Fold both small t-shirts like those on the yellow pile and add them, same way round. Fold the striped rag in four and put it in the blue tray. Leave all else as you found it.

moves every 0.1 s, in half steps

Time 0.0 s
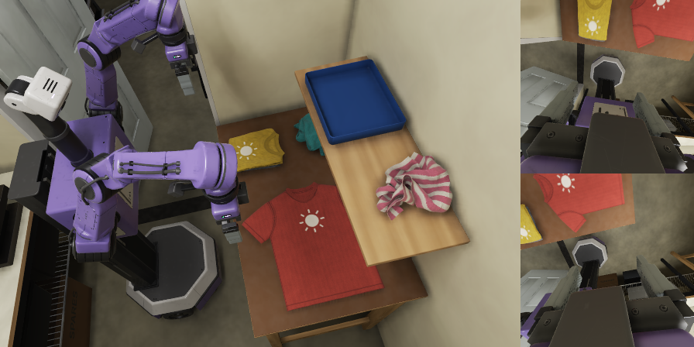C558 R470674333500600500516500401094e398657353 L438662432500600500517500401094e373653459

hold
B500500496
B500500485
B500500469
R498500496 L500500496 B500500453
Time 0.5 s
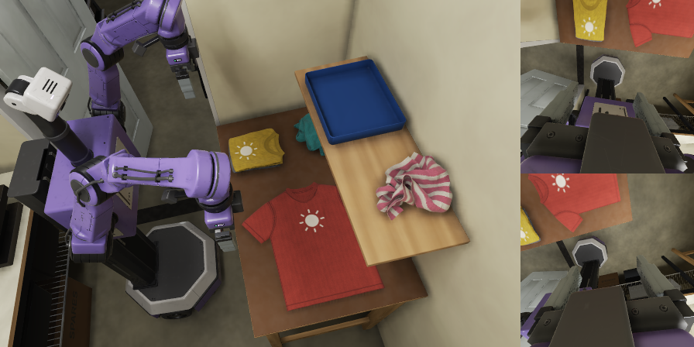C558 R467674327500600500511500401094e396657351 L440662428500600500512500401094e375653457

R498500492 B500500440
B500500431
R497500495 L500500496 B500500425
B500500423
B500500425
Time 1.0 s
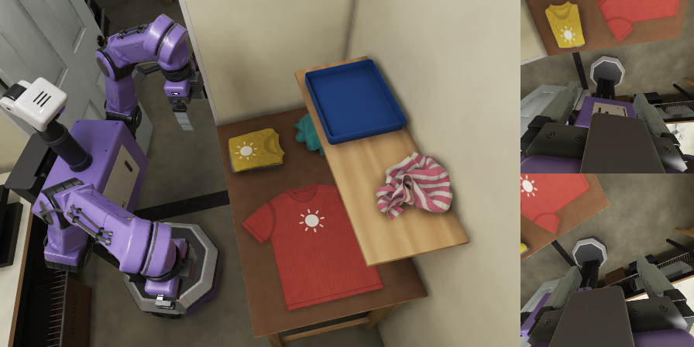C558 R444674296500600500486500401094e383657338 L444663400500600500486500401094e389653446

B500500430
B500500439
B500500450
R502500504 B500500465
L500498504 B500500480
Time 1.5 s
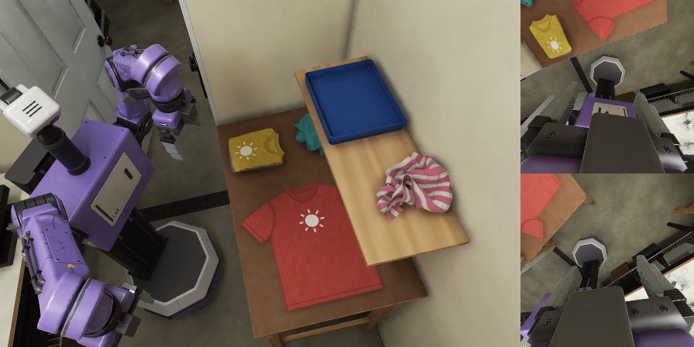C558 R424674278500600500468500405094e370657331 L443662380500600500469500405094e398653435

L501498506
R505498504
hold
L501500502
hold
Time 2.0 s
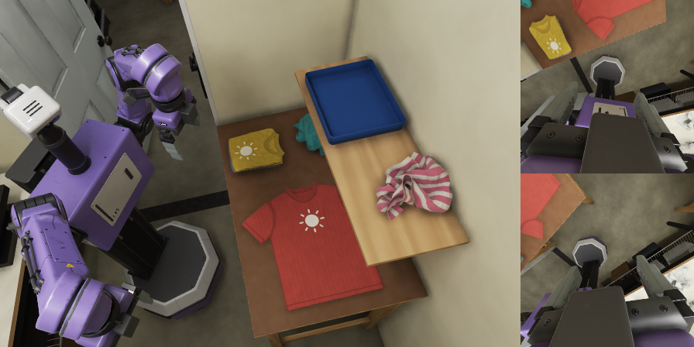C558 R424674278500600500467500405094e370657330 L443662381500600500468500405094e398653435

hold
hold
hold
hold
R500500500
R502504499498498501500
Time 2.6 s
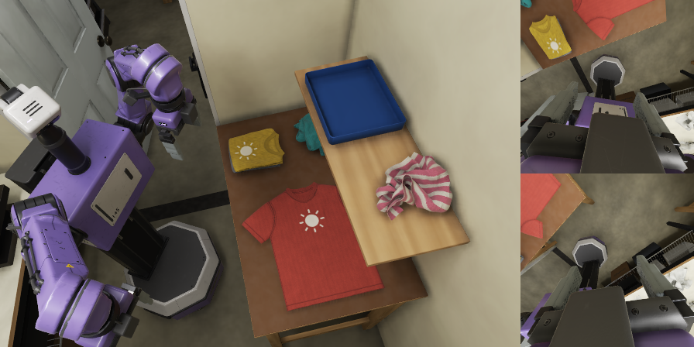C558 R424674278500600500468500405094e370657330 L443662381500600500468500405094e398653435

R504508498496498505500
R505514497492496506500e502500504
R510518497490494510500e499500503
R512522496485492510500e498500505
R518526495482490512500e502502508
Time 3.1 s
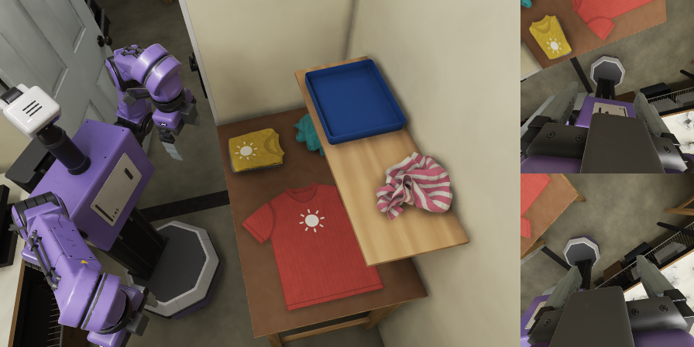C558 R426678277494600492472491404094e371657331 L443662381500600500468500405094e398653435

R522528495477488512500e504502512
R532530496474484514500e504502512
R540532499470480512500e505502513
R552532504466476509500e503502514
R564532509464472505500e504502516
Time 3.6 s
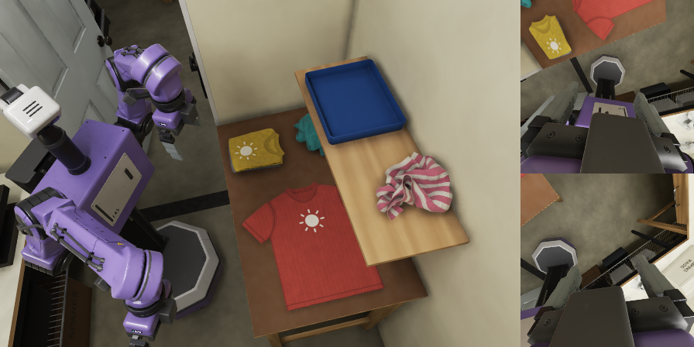C558 R435685277488594469487468406094e371658333 L443662381500600500468500405094e398653435

R579532517461468503500e505502518
R594534527459462499500e506504520
R608540542458452498500e506504520
R618552555458440502500e508508516
R621572565457424514500e515512508
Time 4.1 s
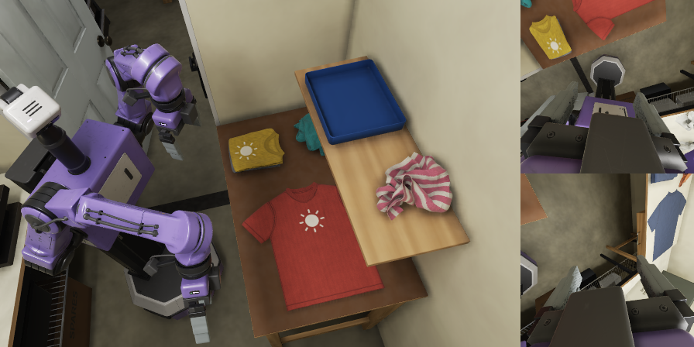C558 R457695285503579439519440423094e373659337 L443662381500600500468500405094e398653435

R618604568455406535500e528518497
R605630564451392558500e537524485
R586650559448386577500e545532474
R565656554444384591500e547538466
R552660559441382597500e549544460
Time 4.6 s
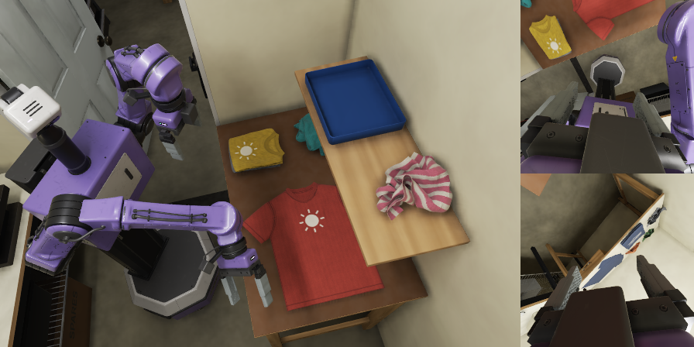C558 R478725299526560425589454494094e382665334 L443662381500600500468500405094e398653435

R542660570439378598500e550550458
R537658591437374595500e549554456
R536652614434366589500e546558455
R538642643431356580500e544562454
R540628673426340569500e540566452
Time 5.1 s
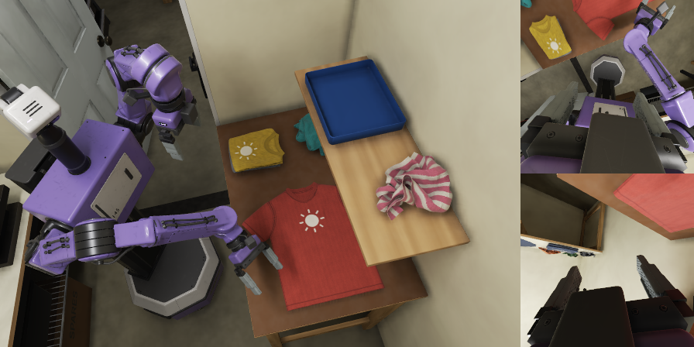C558 R487758323560554441549534581094e393677325 L443662381500600500468500405094e398653435

R548602688424328554500e531560452
R552566665431336537500e519546456
R550532619442358522500e507526462
R544508570454382511500e498512467
R536494533460400506500e492500472
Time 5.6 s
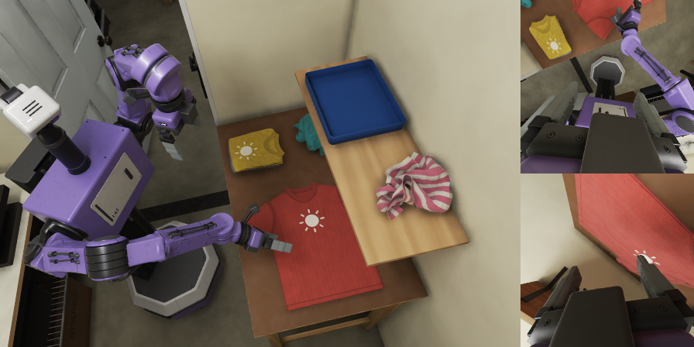C558 R498769353582557501451571551094e397686317 L443662381500600500468500405094e398653435

R526490511463410504500
R516488496463416504500
R502490487463418504500
R491492482462418505500
R475494479461416503500e492496481
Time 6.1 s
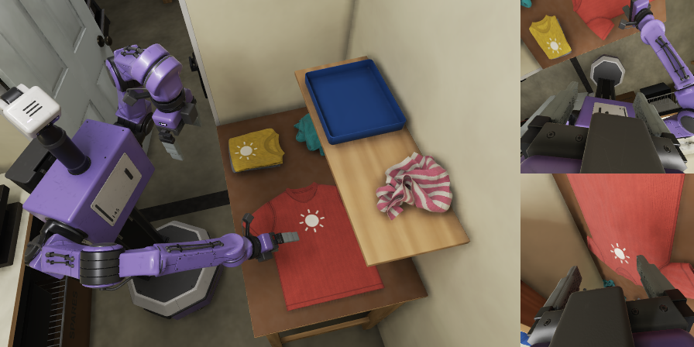C558 R499767353568564534435575489094e395685313 L443662381500600500468500405094e398653435

R463498477457410500500e492498481
R447504476455404497500e492502477
R434512474449392493500
R422522469443380487500
R416530461439366483500
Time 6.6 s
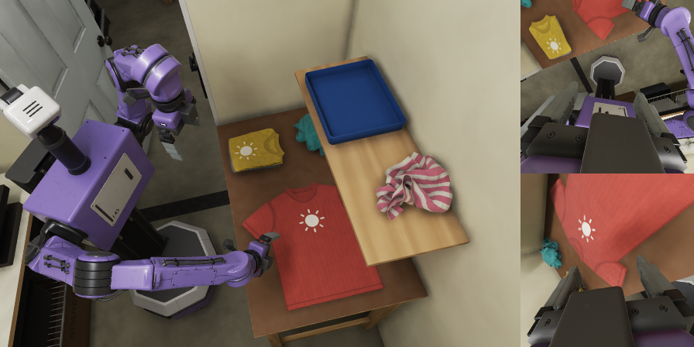C558 R488768347540577549469562428094e393685308 L443662381500600500468500405094e398654434

R417536456440362477500e496522463
R427534448445366477500e495526462
R440532443451376476500e495526462
R452526440455386479500e495524469
R462522437460394480500e497522472
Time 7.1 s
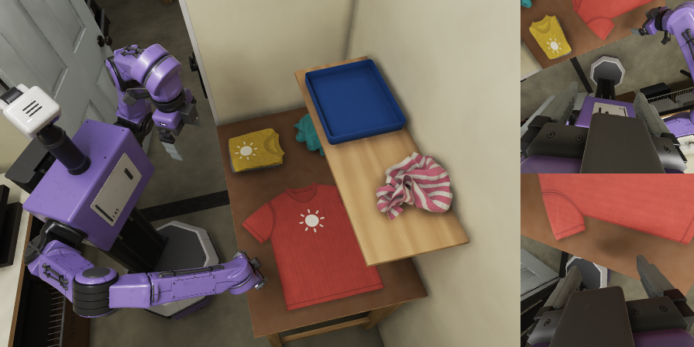C558 R471776334508593535567521429094e392690300 L443662381500600500468500405094e398653435

R472516435463404486500e494520476
R480512436467412488500e495520478
R488508439468422492500e497520481
R491506441471432493500e495516482
R494502446475442495500e494512485
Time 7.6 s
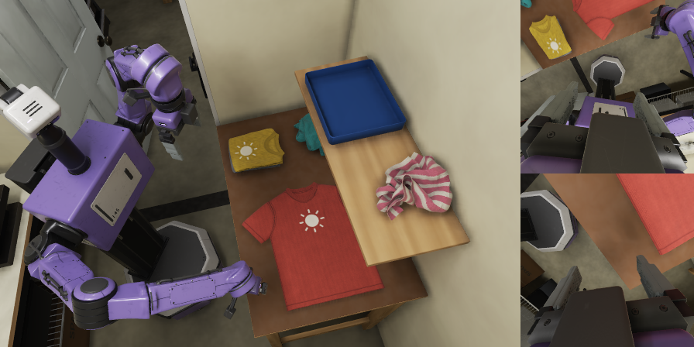C558 R468778320500599513598502481094e391695295 L443662381500600500468500405094e398653435

R494500451479452495500e495508487
R496500459483460498500e496508488
R498500467486468499500e495506491
R498498476488478499500e499506494
R501498486493486499500
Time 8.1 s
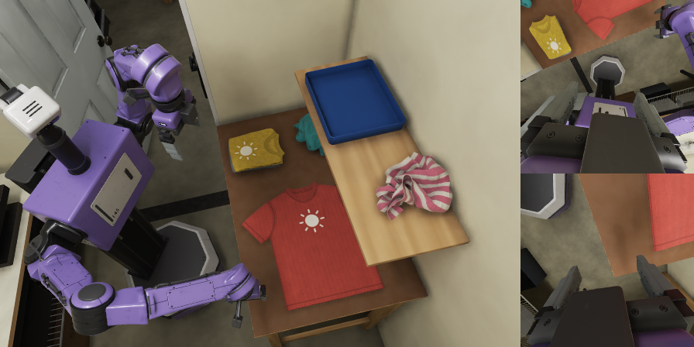C558 R467778312500600501600500509094e390696292 L443662381500600500468500405094e398653435

R501498493
hold
hold
hold
B506500502
B518500506
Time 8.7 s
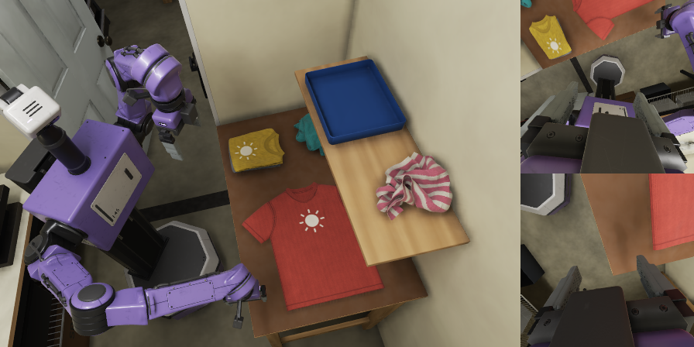C558 R467778311500600500599500510094e390697291 L443662381501600500468500405094e399653434

B534500510
B547501514
B557501518
B562501519
B562501518
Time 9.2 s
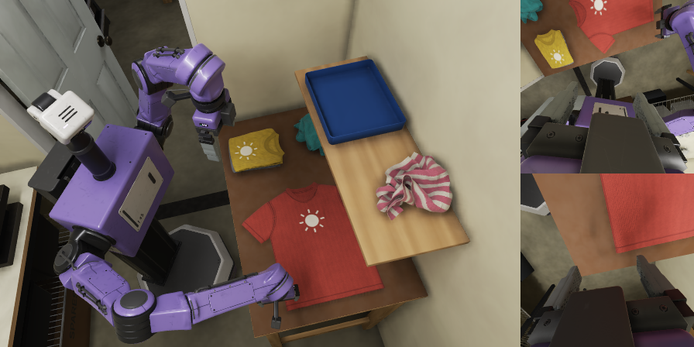C558 R495778311500600500599500515094e418697287 L468662378500600500473500404094e419653430

R496498502 B557501517
B549501515
B537500510
B521500506
hold
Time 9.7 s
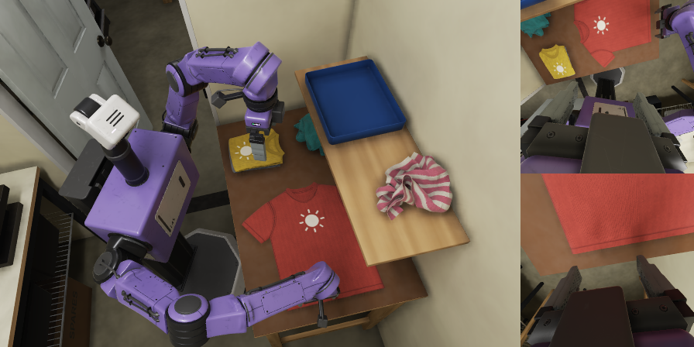C558 R521779311499600500598500520094e445697284 L491663378500600500477500403094e439653427

hold
hold
hold
hold
hold
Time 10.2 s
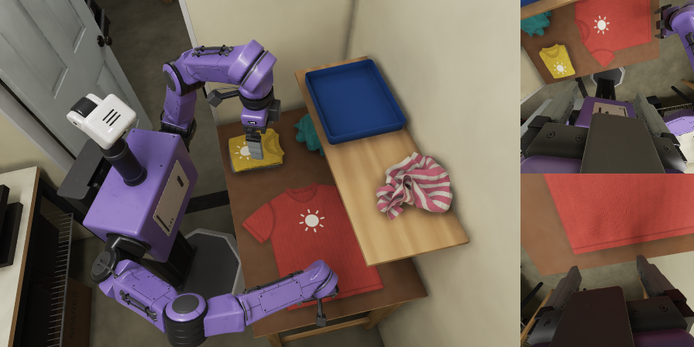C558 R520778312500600500598500520094e445697284 L489662378500600500478500403094e439653427

hold
hold
R496498502 L495520507500506500500
R498502501500500500493 L502546512500512500493
R499506503 L508582523500522500500
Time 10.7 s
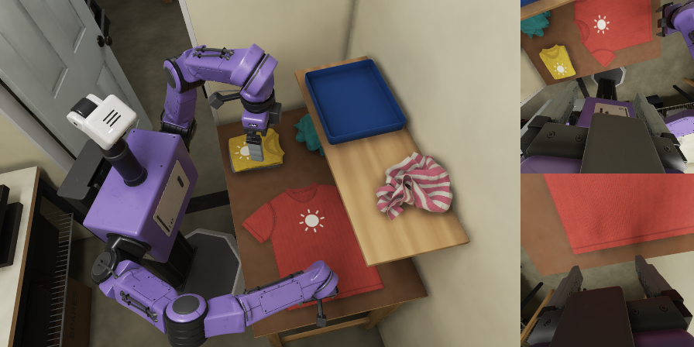C558 R519778312500600500598500520087e445697284 L489666379500600500475500403092e439653431

R497506504500500500496 L510604531500528500491e515502601
R496506505 L507618535500532500500e542522613
R495504503500500500496 L504620534500532500496e567542614
R496506502 L506620533499532498500e568552602
R496506502500500500495 L509620534499532498495e556552588
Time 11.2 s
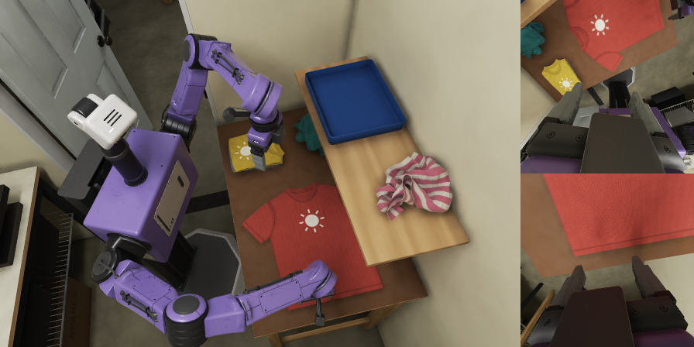C558 R519779313500600501598500520079e444697284 L490691386500600500453500412079e448658455

R496506502 L509622534500534500500e546552573
R495504503500500500496 L506622533500534500496e541552564
R495504503 L504622532500534500500e538556559
R496506505500500500496 L506620533500532500495e535560554
R497506504 L507622535500532500500e535562549
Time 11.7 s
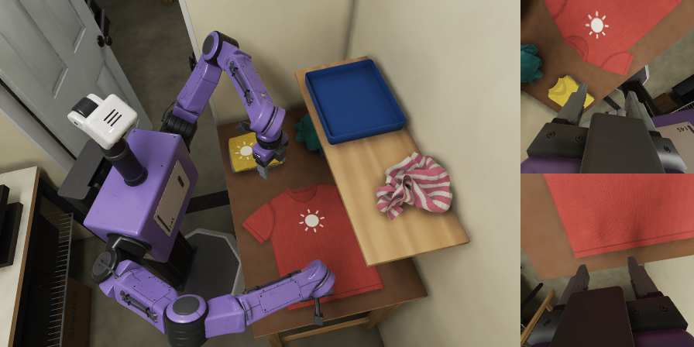C558 R518781313500600500598500520066e444697284 L492719393501600500431500427065e458670470

R497506504500500500495 L507622535500532500496e532564547
R496506502 L506622533500532500500e530564543
R495506503498500501496 L504620534500532500496e525566539
R495506503 L506620533500532500500e523568535
R495506503500500500496 L506622533500534500495e520568533
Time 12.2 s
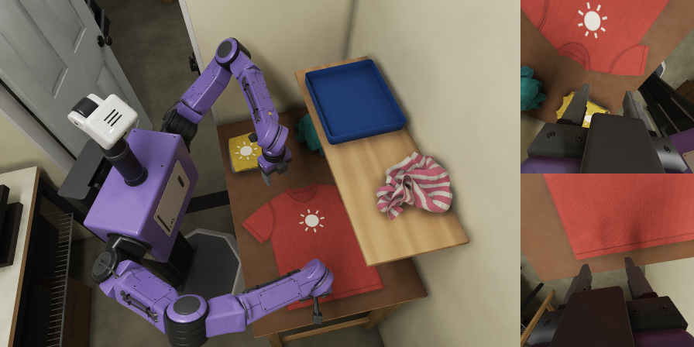C558 R517782314500600500598500520057e444697284 L493744400500600500417500445057e464685479

R495506503 L506622533500534500500e518568529
R496504502500498500495 L504622534500532500496e514566526
R496504502 L504620534500532500500e510564527
R496506505 L506618533500532500500e509562520
L506600528500528500500e506550515
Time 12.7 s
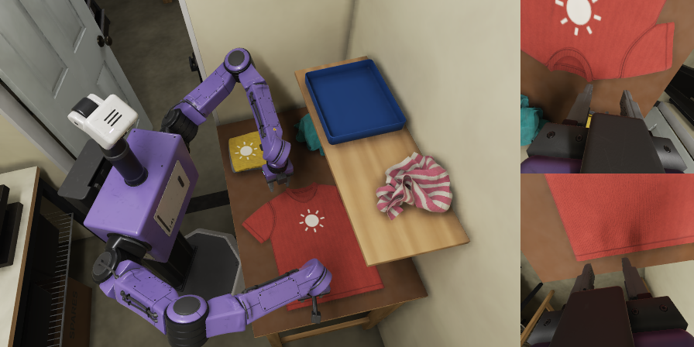C558 R516783314500600500598500521048e444697284 L495771407500600500405500468048e467700485

R496504502 L504576520501520497500e504540512
L502542512501510497500
R497500499500500500497 L500518504499504498497
R500500500500500500497
L500500500500500500500
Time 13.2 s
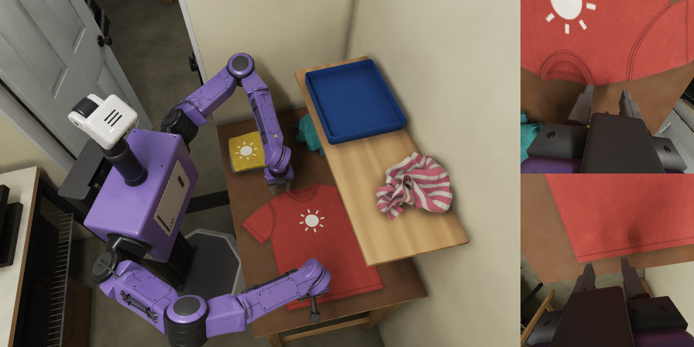C558 R516784315500600500598500521045e444697284 L495784411500600500402500479045e468706487

L500498500
hold
hold
hold
R498510501 L500510500
R500522500 L500522500
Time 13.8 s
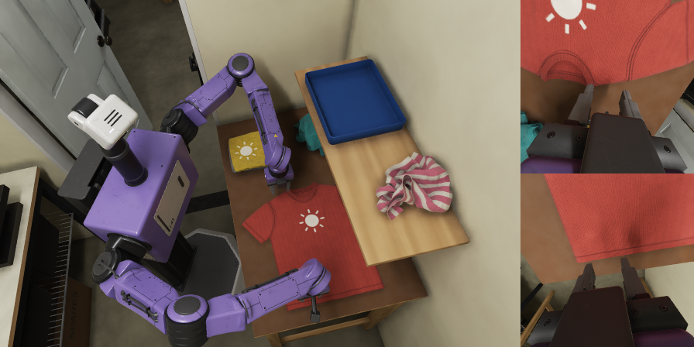C558 R516784315500600500598500521045e444697284 L495784411500600500402500479045e468705487

R500540500 L500540500
R502552499 L500552500
R501560497 L498560501
R501560497502502499500 L499558503
R501550497 L498548501
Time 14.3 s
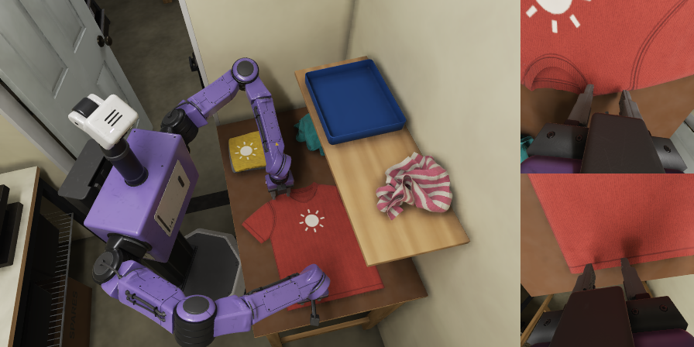C558 R516797315500600500598500520045e447703285 L495797411500600500402500479045e470709485

R499538498 L498538501
R500520500 L500522500500500500500
hold
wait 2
R500500500
R500502500 L500502500
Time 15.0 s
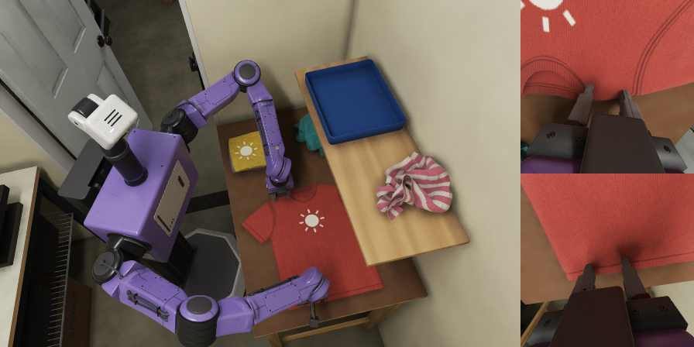C558 R516800314500600501598500520045e448705285 L495801411500600500402500479045e472711484

R500506500 L500504500
R500508500 L500506500
R500510500 L500506500
R500508500 L500508500
R498508501 L500508500
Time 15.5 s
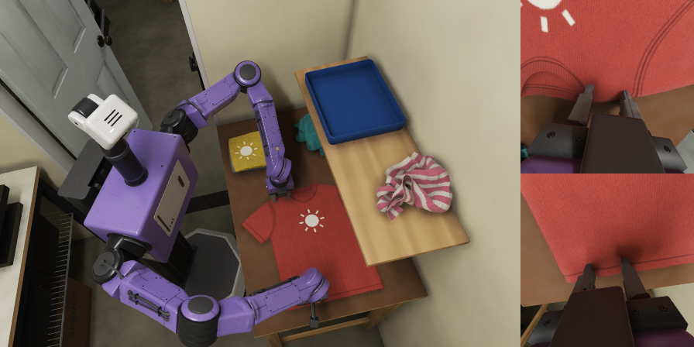C558 R516802314500600501598500520045e448706285 L495802411500600500402500479045e472711483

R498508501 L500508500
R498510501 L498506501
L498508501
hold
L500506500
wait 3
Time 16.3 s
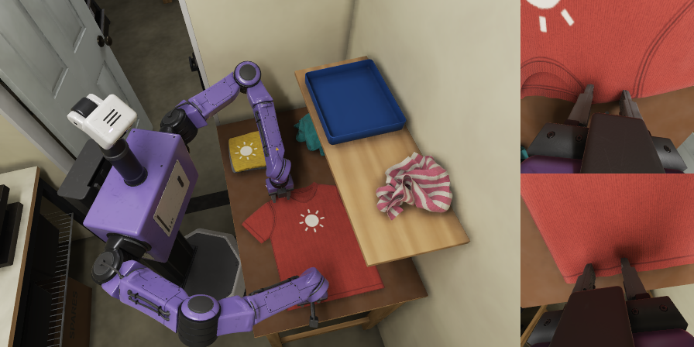C558 R516803314501600500598499520045e449706286 L495803411501600500402501479045e472711483

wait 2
R500506500
R500508500500500500496 L500508500501500502496
hold
L500506500
R500506500
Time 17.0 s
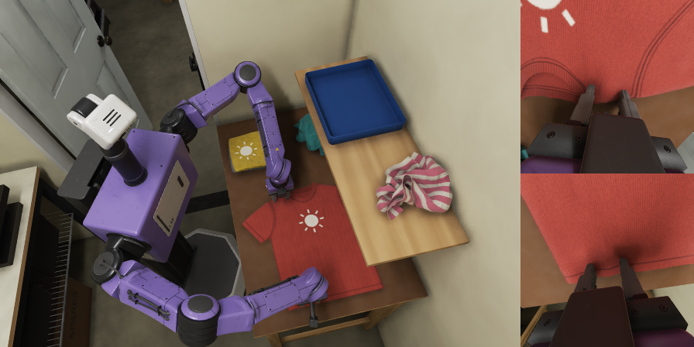C558 R516803314501600500598499520041e449706286 L495803411500600500402500479041e472711483

R500506500501500502495 L500506500500500500495
R500508500
L498508501
hold
R500508500500500500495 L498508501501500502495
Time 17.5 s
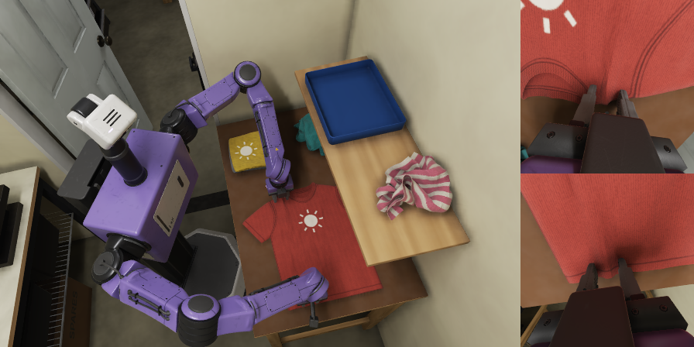C558 R516803315500600500598500520032e449706286 L495803411501600500402501480032e472711483

hold
hold
L500506500
R500508500501500502496 L500506500499500503495
L500508500
hold
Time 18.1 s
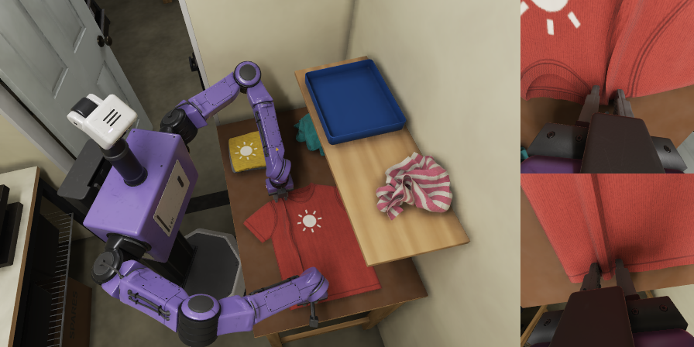C558 R516803315500600500598500520028e449706286 L495803411500600500402500480027e472711483

R500508500500500500500
R500508500500500500495 L501506502500500500496
hold
hold
L500508500
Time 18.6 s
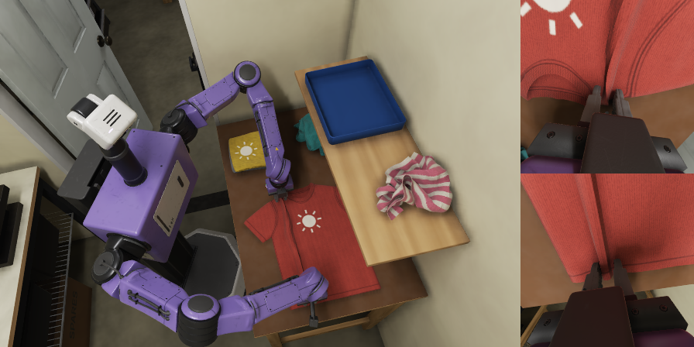C558 R516803315501600500598499520023e449706286 L495803411501600500402501480023e472711483

R501506497500500500495 L500508500501500502495
hold
R501508497
hold
R500508500501500502495 L501506502501500502495
hold
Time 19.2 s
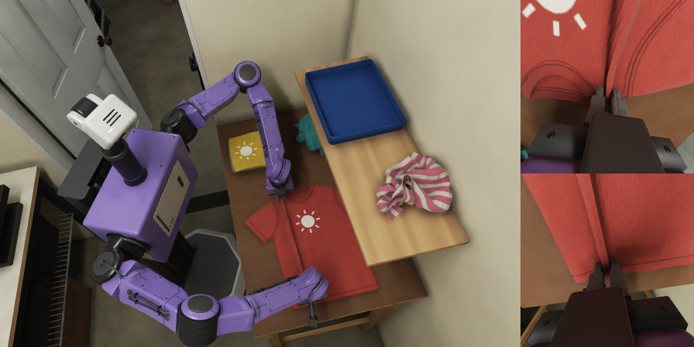C558 R516803315501600500598499520014e449706286 L495803411501600500402500480013e472711483

hold
L500508500
R500508500500500500493 L500508500500500500493
R499508498500500500493 L500508500500500500493
hold
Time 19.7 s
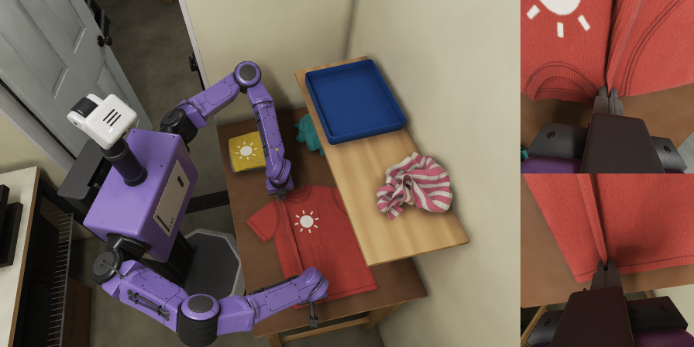C558 R516803315501600500598499520005e449706286 L495803411501600500402501480005e472711483

hold
L498506501
hold
hold
L501508502
hold
hold
hold
R500510500
hold
hold
R499508498
hold
hold
R499510498
hold
hold
R499508498
hold
hold
R500510500
hold
hold
R499508498
hold
hold
hold
R499510498
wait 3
R500508500
hold
hold
R499510498
hold
hold
R499508498
hold
hold
R500510500
hold
hold
R499508498
hold
hold
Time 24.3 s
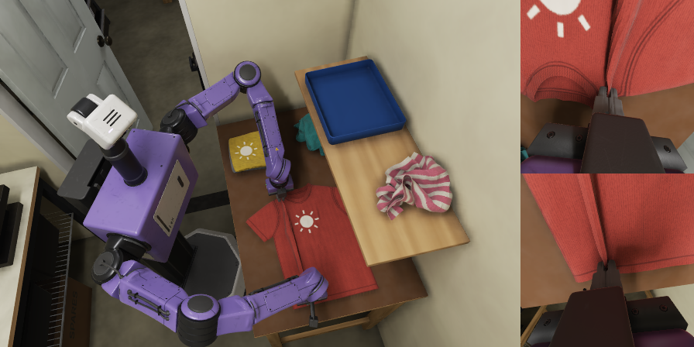C558 R516803315501600500598499520005e449706286 L495803411501600500402501480005e472711483

R499510498
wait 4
R499494498 L498494501
R496478497 L496478502
R494454497499500503500 L494454501501498502500
R491434496 L488434499
R485422497499500503500 L484422500501500502500
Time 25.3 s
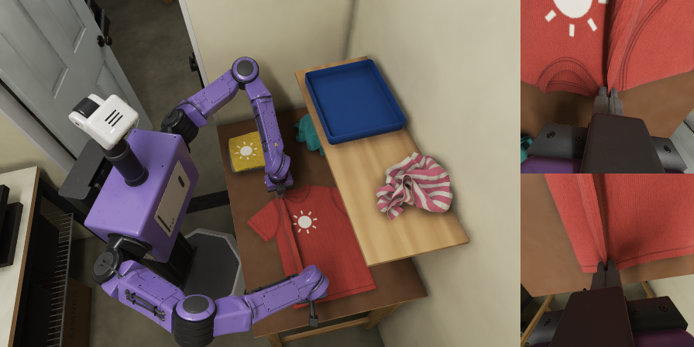C558 R515796314500600500598500520005e447702285 L495796411500600500402500479004e470708485

R482422496 L481422499500500504500e481474515
R475424495500500504500 L476424497e482476512
R472428494498500505500 L470428495501500506500e482478514
R467428493499500507500 L467428493500500504500
R465428494499500507500 L465428494499500507500
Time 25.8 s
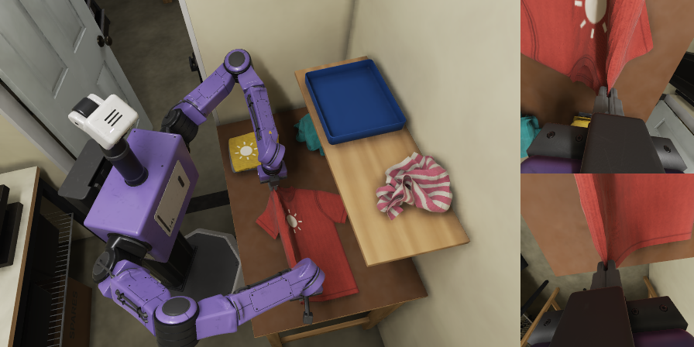C558 R509777313497600499598503520005e440691282 L488777410497600500402497479004e466702488

R464428492499500507500e466466484 L465428494
R465428494e466468484 L465428494499500507500
R465428494498500505500 L465430494499500507500
R465428494499500507500 L465428494499500507500
R465428494499500507500 L465430494498500505500
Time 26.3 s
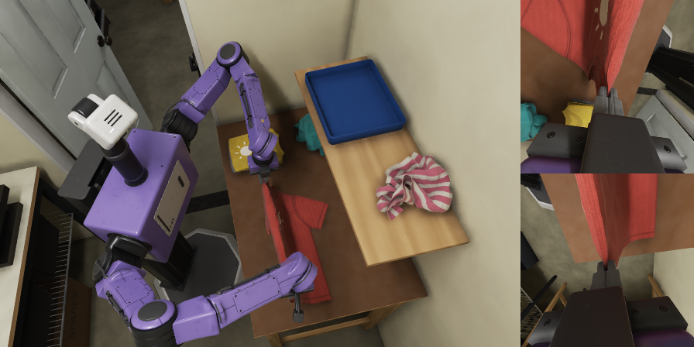C558 R501761311492600499598508520005e432683279 L480761409492600499403492479004e462695489

R465428494499500507500 L465428494498500505500
R465428494498500505500 L465428494499500507500
R464428492498500505500 L465428494499500507500e484476500
R464428492499500507500 L465428494499500507500e486476499
R465428494499500507500 L465430494e484476500
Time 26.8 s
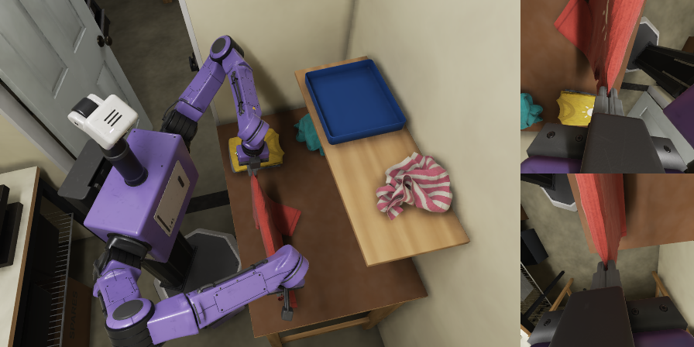C558 R493745310488599498597512520005e424676278 L472744407488599498403488479004e457689490

R463430495499500507500 L463430495498500505500
R460432492498500505500 L458432493499500507500
R454436490498500508500 L452436491499500507500
R449438489e459480495 L447440490499500507500
R445442491498500508500 L444442489499500507500
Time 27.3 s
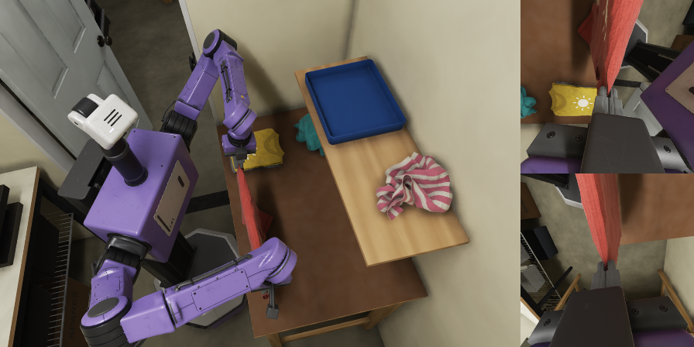C558 R483730308484599497597516520005e416669278 L462730406484599497404484479004e453683489

R442442490499500507500 L442442490499500507500
R442442490498500508500 L442442490499500507500e486478494
R442442490498500508500 L443444492499500507500e496488493
R443442492498500508500 L445444491498500508500e502494492
R445444491499500507500e458490498 L445444491498500508500e503492489
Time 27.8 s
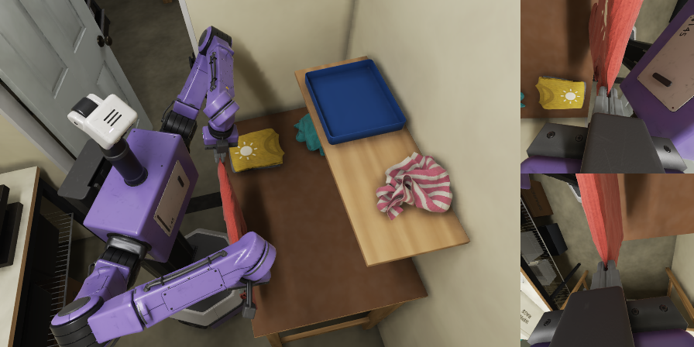C558 R470717306479598495596522520005e405665278 L450717403479598496405479479004e450678488

R444444489499500507500e460496492 L444442489498500508500e498486488
R444444489499500507500e462494497 L444444489499500507500e500484487
R452452491499500507500 L452452491499502507500e502488487
R465462494498500505500 L463466495e503492489
R481480499 L481480499500500504500
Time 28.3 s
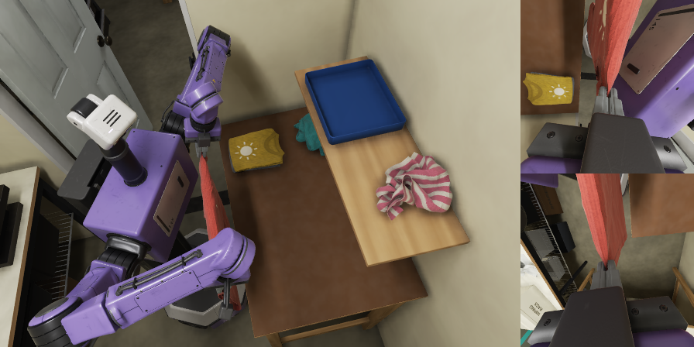C558 R460706304475597495595526520005e396663277 L439706401475597495405474480004e450676485

hold
R500498500
hold
hold
hold
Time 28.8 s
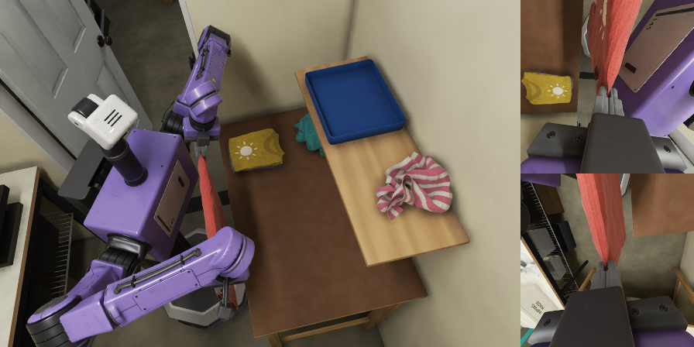C558 R459705304474596495594526520005e395662278 L439705401474596495406474480004e450675485

hold
hold
hold
hold
hold
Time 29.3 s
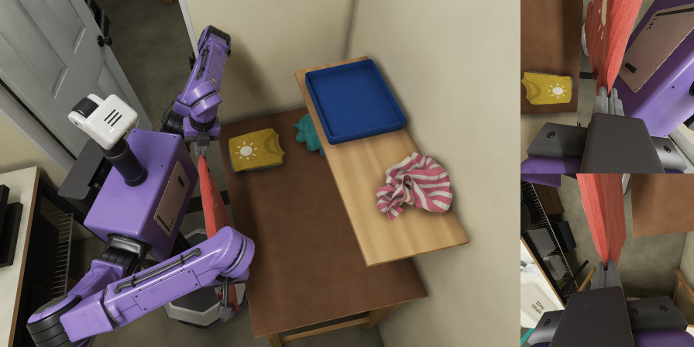C558 R459705304474596495594526520005e395662278 L439705401474596495406474480004e450675485

hold
hold
hold
hold
hold
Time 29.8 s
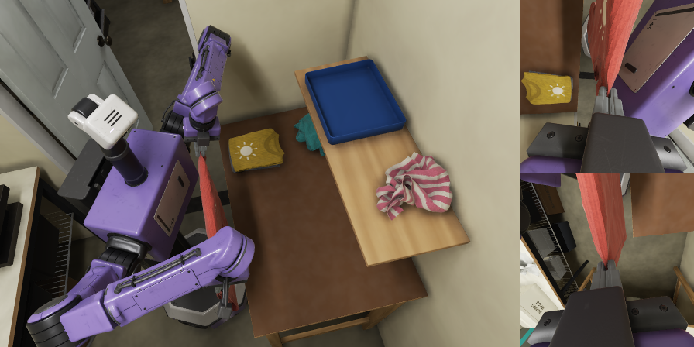C558 R459705304474596495594526520005e395662278 L439705401474596495406474480004e450675485

hold
hold
hold
hold
hold
hold
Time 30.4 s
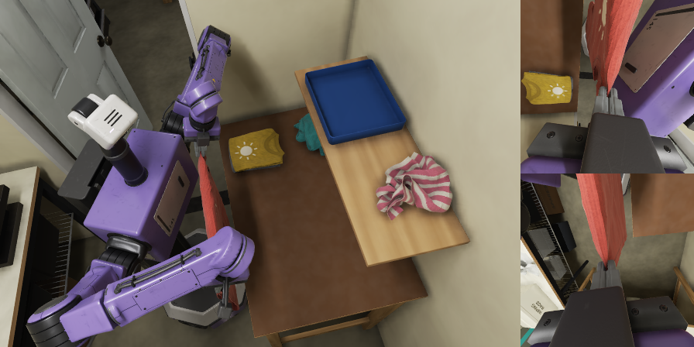C558 R459705304474596495594526520005e395662278 L439705401474596495406474480004e450675485

hold
hold
hold
R498512501499500503500e508510489 L498512501499500503500
R496526505498500505500e515518481 L496526505498500505500
R494546506498500510500e519522476 L495544507498500508500
